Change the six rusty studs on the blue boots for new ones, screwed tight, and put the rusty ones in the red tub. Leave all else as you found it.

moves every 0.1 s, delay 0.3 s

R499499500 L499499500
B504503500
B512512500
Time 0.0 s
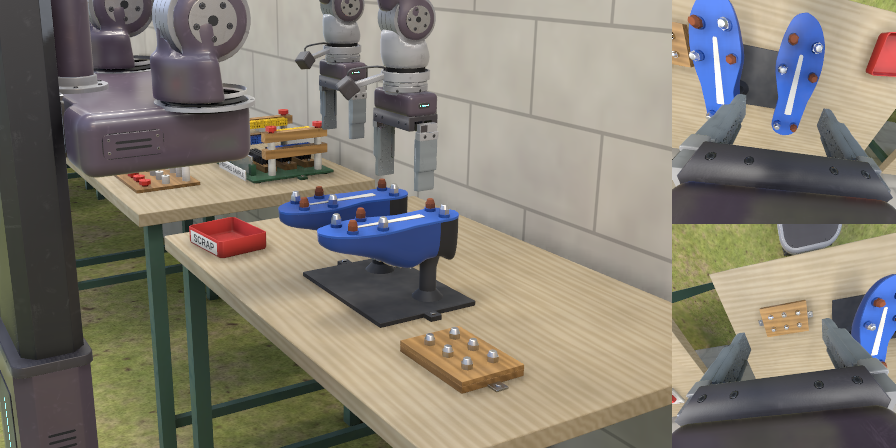C517 R524580568500600500451500587094e499458557 L502581663499600500452500588094e465467646

B524523500
B534533500
B539538500
B539539501
R500500500 B534533501
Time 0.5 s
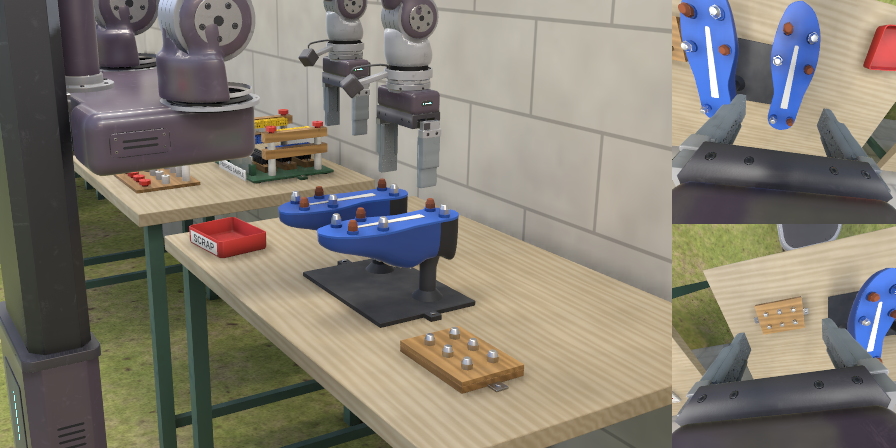C517 R526580575500600501451500587094e501458563 L504580670499600501452499588094e467467652

B525524500
B513513500
hold
hold
hold
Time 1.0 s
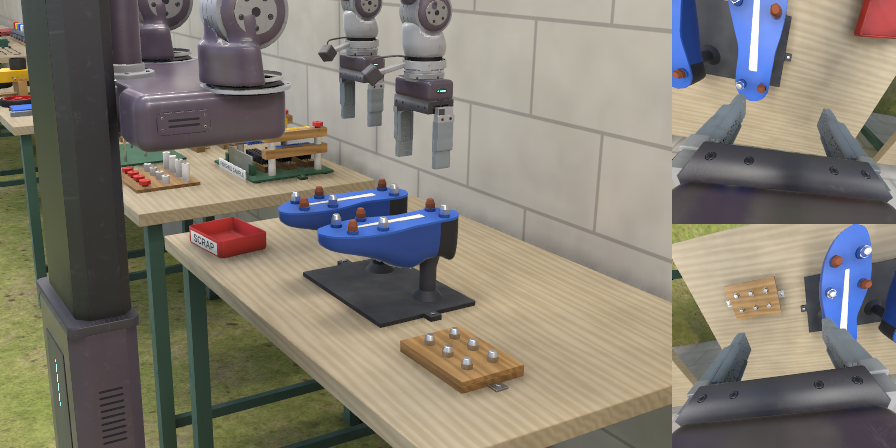C517 R534580601500600499451501587094e508458587 L512581696499600499452500588094e474467676

hold
hold
hold
hold
hold
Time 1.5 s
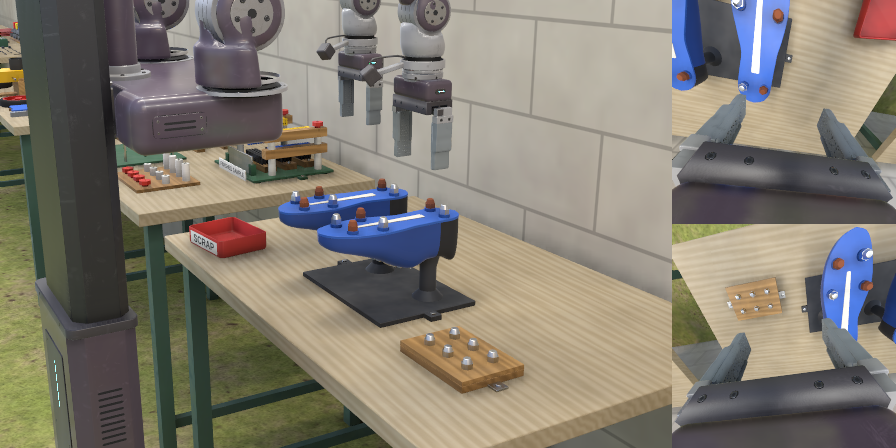C517 R533580599500600500451500587094e509458588 L511581694499600500452500588094e474467677

hold
hold
R501506496500500500460 L501501500500515499460
R502515492500500500460 L502504499500531499460
R503528485500500500460 L503507498501538499460
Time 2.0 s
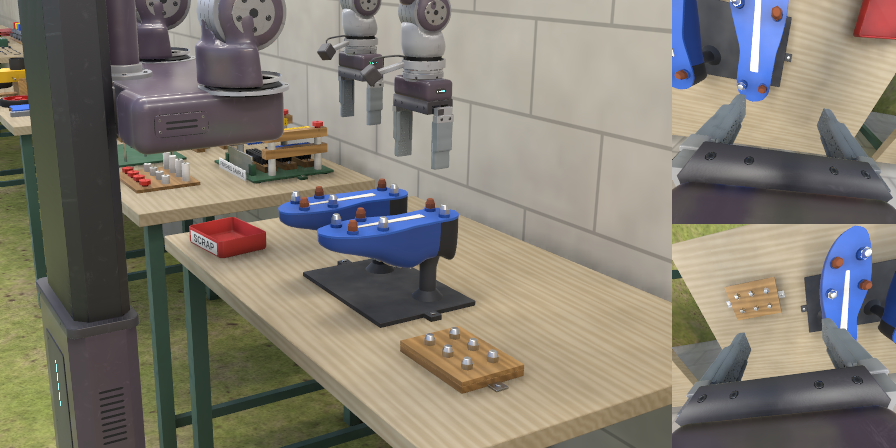C517 R533580600500600500451500587094e509458589 L511581695499600500452500588094e474467677

R504538479 L504509496501538500476
R505548477 L505512494500538500500
R505553479500501499500 L507515493500538500500
R503556483500501499460e537551495 L509518493500538500500
R502557487500501499476e534555498 L509521493501538500500
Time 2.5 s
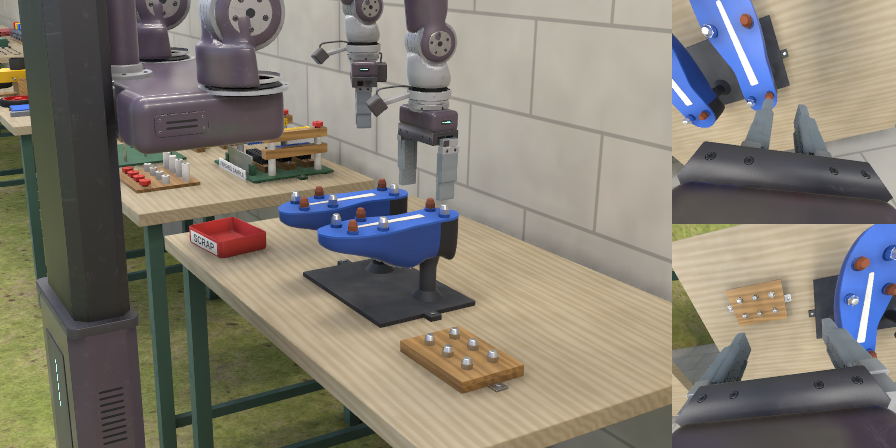C517 R535593593499600500451500587093e517466587 L513584694500600500505500600030e476469677

R502559490e529558497 L509521493501538500500e509512498
R501558492 L508519493500538500500
R500551495 L507516494500538500500
R499544498 L506515494500538499500
R499532499 L504511496500538499500
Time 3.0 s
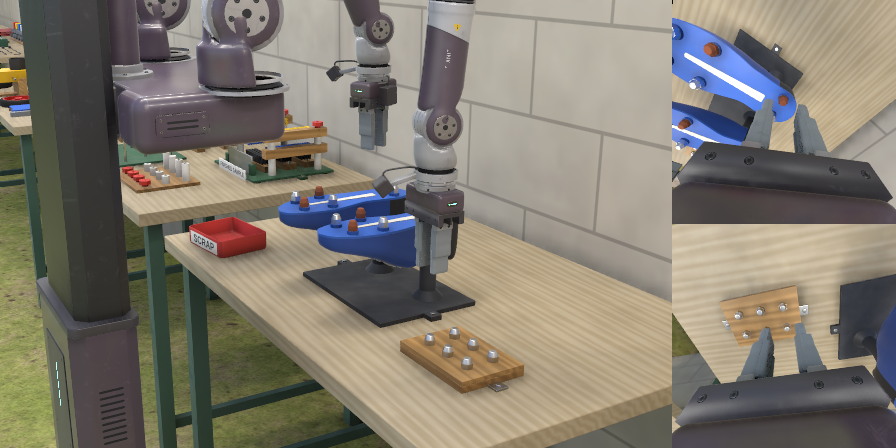C517 R537624586499600500452499588030e535493585 L519594690500600500568500574030e483477676

R499521500 L503509497500537500500
R500509500 L502506498500532500500
L501504498500525499500
L500501499500515499500
hold
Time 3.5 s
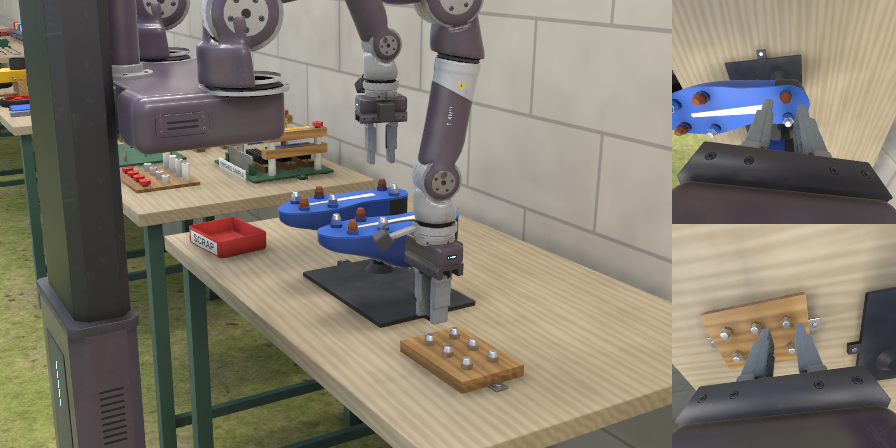C517 R537642585499600500452500588030e539513584 L522601688499600500599501515030e487484676

hold
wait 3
R498499500 L498499500
hold
hold
R499498501
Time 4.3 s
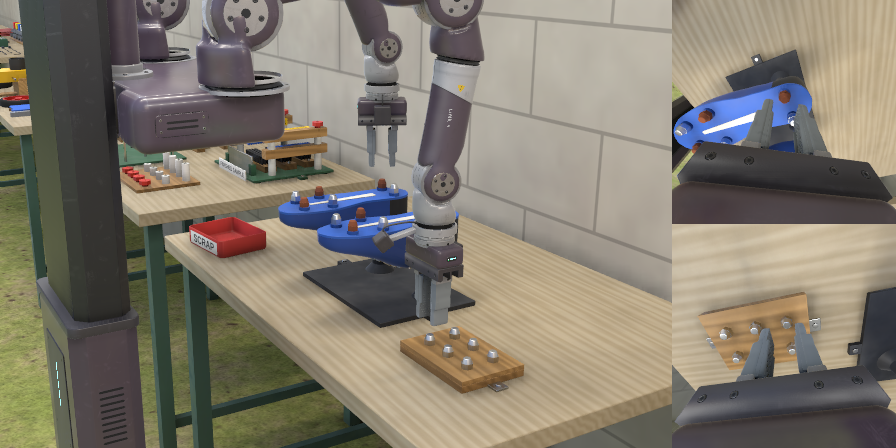C517 R537642585500600500452500588030e539514584 L522602687500600500600500497030e487485675

hold
R499500500
R499506501 L499505501
R498513502500499500500 L499512502
R498517503 L499516502501500500500
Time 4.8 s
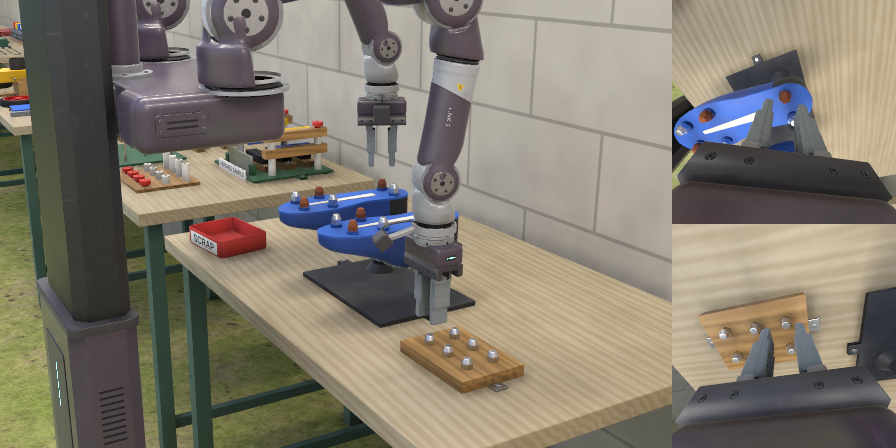C517 R537642585500600500452500588030e539514585 L522602687500600500600500497030e487485675

R499517502 L499517501
R499515501 L499514500
R498512500 L499511500
R499507500 L499507500
R499504500 L499504500
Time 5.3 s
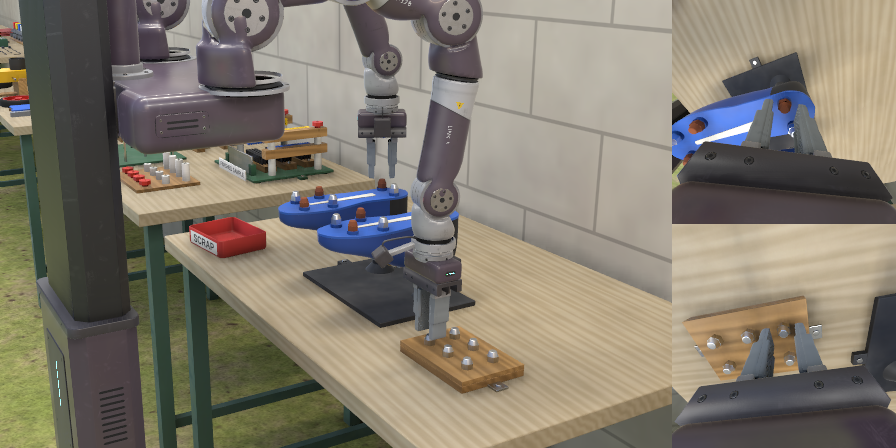C517 R537649586499600500451500587030e539521586 L522609688500600500600500497030e489490676

hold
L498500500
R499499500500500499483 L498500500500500500470
R499499500
hold
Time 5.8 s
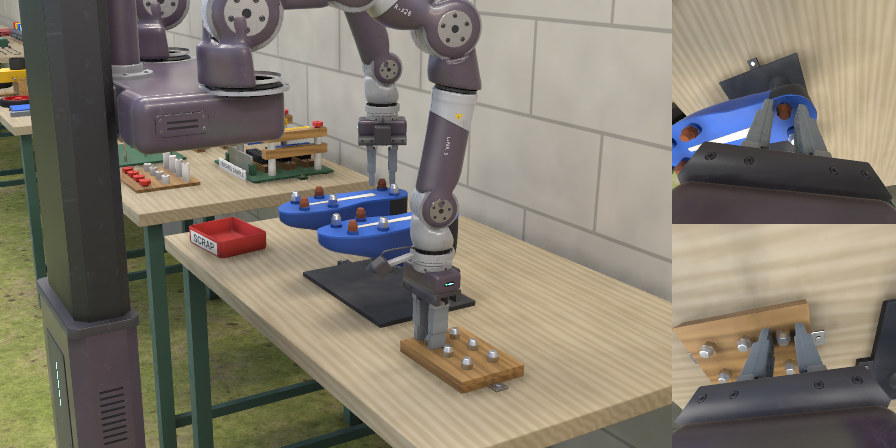C517 R537653586500600500451500587030e539525586 L522612688500600501600500497030e490493677

hold
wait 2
R499495500 L498499500499476500500
R499490500500499500500 L498499500499452500500
R499483500500494500500 L498499500499440500500
R498478500500487500500 L498499500500440499500
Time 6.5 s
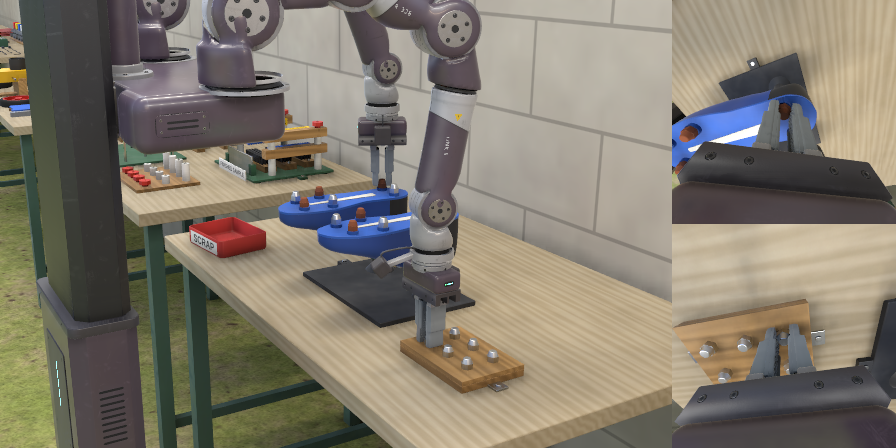C517 R537652586500600500451500587016e539524586 L522612688500600500600500509016e490493677

R498474501500475500500 L498499500499440499500
R499471501500465500500 L499499500499440499500
R499470502500459500500 L499499500499440500500
R499470502500458500500 L499499500499440500500
R499470503499458500500 L499499501499440499500
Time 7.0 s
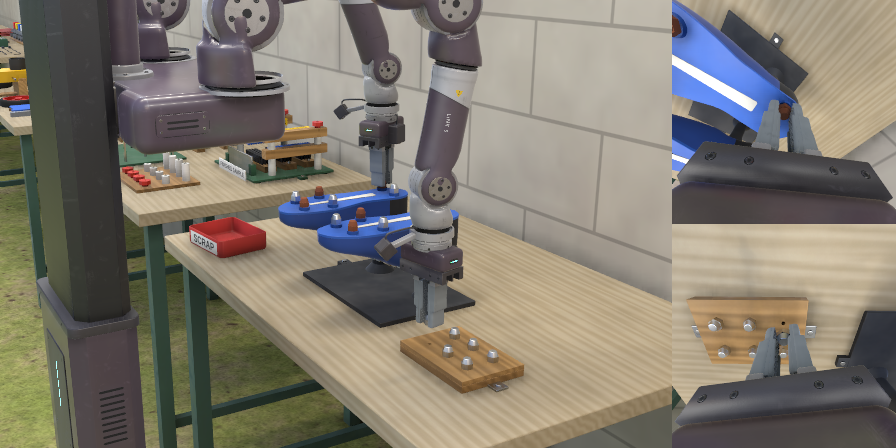C517 R537641586501600501425500567016e539513586 L522612688500600501540499592016e490493677

R499470504499458500500 L499499501499439499500
R498470505500458501500 L499500501499439499500
R498470506500458501500 L499500501499440499500
R499471508500458500500 L499500501499440499500
R499471510500458500500e490473506 L499500501499440499500e499501501
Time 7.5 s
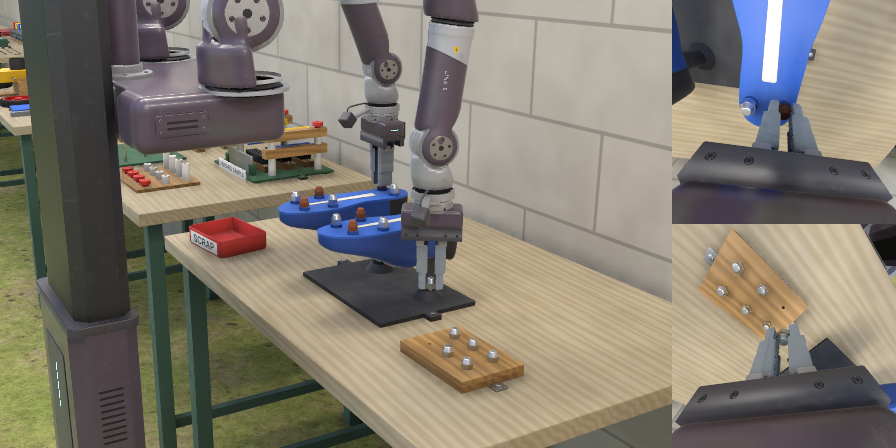C517 R537627587501600500400501505016e536501586 L522612688500600501446499584016e490493676

R499472512500458500500e489474507 L498500501499440499500
R499473513500458500500e488476509 L498500501500440499500e499501501
R499476516500458500500 L498500501500440499500
R498478520500458500500 L498500501500440499500
R497483524500458500500e491486518 L498500501499440499500e501501500
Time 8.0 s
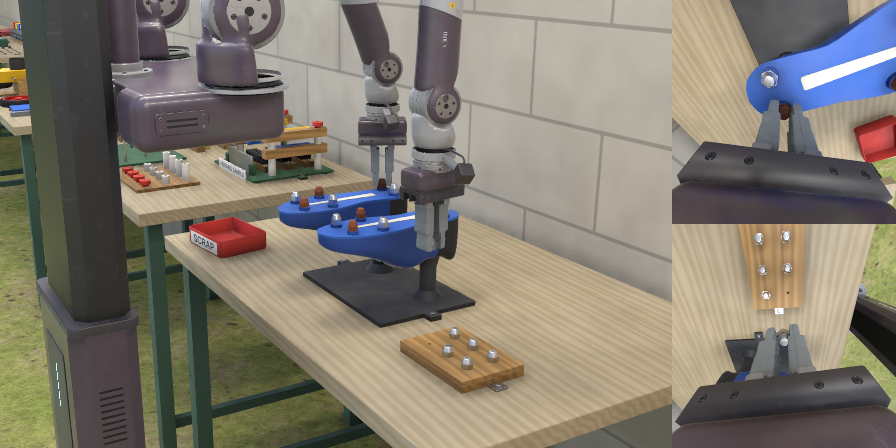C517 R537612592500600501425500434016e531486589 L522612688500600500400500493016e490493676

R498488526500460500500e488492517 L498500501499440499500
R497492526501463500500 L498500501500439499500
R498495521501470500500 L497500501500443500500
R498499511500484500500 L497500501500464500500
L497500501500486500500
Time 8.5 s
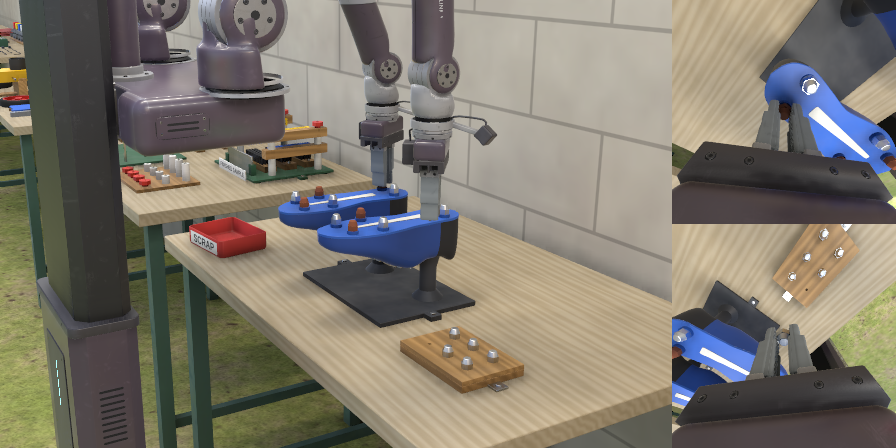C517 R538603603500600500488500401016e526477596 L522612688500600500459500409016e490493676

R499499501
hold
L498499500500500500500
hold
hold
